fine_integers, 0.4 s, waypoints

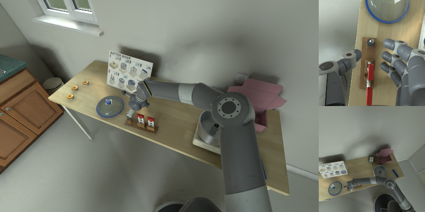R 237 746 187, -17 45 -88, 87 48 8, 44, tips 0 -35 176, 30 33 178, 0 33 178, -30 32 178. Base. Head 48 51. Camera -9 213 908, 42 47 -78, 74 -67 0
23686,74555,18667,-13571,-23602,-4379,4437,0,-3492,17611,3034,3254,17807,0,3275,17801,-3034,3245,17802,0,0,0,8362,8898

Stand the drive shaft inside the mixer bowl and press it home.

22137,78412,10698,-13573,-23601,-4374,4386,0,-3516,17610,3034,3219,17812,0,3291,17859,-3034,3247,17876,1,0,0,8357,8893
